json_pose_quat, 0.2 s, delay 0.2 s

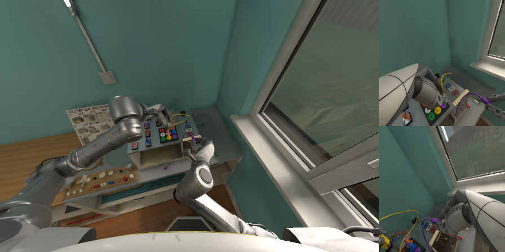R 474 -27 1140, 75 43 -50, 50 -87 0, 0, tips 16 38 135, 17 61 135, 7 48 68, -11 47 60. L 535 94 1192, -3 -43 -90, -99 12 -2, 0, tips 17 -40 135, 17 -61 137, 7 -49 68, -11 -46 60. Base. Head 0 49. Camera 132 1 1636, 66 0 -75, 0 -100 0
{"right": {"position": [0.474, -0.027, 1.140], "rotation": [0.131, -0.836, -0.222, -0.484], "gripper": 0.000, "thumb": [0.016, 0.038, 0.135], "index": [0.017, 0.061, 0.135], "middle": [0.007, 0.048, 0.068], "ring": [-0.011, 0.047, 0.060]}, "left": {"position": [0.535, 0.094, 1.192], "rotation": [0.159, 0.646, -0.730, 0.158], "gripper": 0.000, "thumb": [0.017, -0.040, 0.135], "index": [0.017, -0.061, 0.137], "middle": [0.007, -0.049, 0.068], "ring": [-0.011, -0.046, 0.060]}, "base": [0.000, 0.000, 0.000], "head": [0.001, 0.850]}

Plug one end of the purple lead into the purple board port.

{"right": {"position": [0.475, -0.027, 1.140], "rotation": [0.130, -0.836, -0.222, -0.484], "thumb": [0.016, 0.046, 0.133], "index": [0.018, 0.054, 0.133], "ring": [-0.011, 0.046, 0.061]}, "left": {"rotation": [0.160, 0.644, -0.732, 0.157], "thumb": [0.020, -0.074, 0.119], "index": [0.024, -0.026, 0.119], "middle": [0.007, -0.048, 0.068]}, "head": [-0.001, 0.850]}
